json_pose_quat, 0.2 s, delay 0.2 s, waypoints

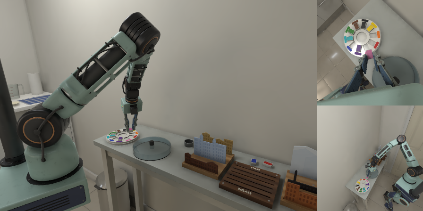R 398 336 106, 4 37 -93, 99 -11 0, 21. Base. Camera 59 -591 504, 47 84 -28, 87 -50 -4
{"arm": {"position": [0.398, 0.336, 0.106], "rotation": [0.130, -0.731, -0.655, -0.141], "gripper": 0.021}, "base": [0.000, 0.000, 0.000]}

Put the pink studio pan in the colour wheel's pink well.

{"arm": {"position": [0.388, 0.375, 0.067], "rotation": [0.143, -0.672, -0.715, -0.132], "gripper": 0.015}, "base": [0.001, 0.000, 0.000]}
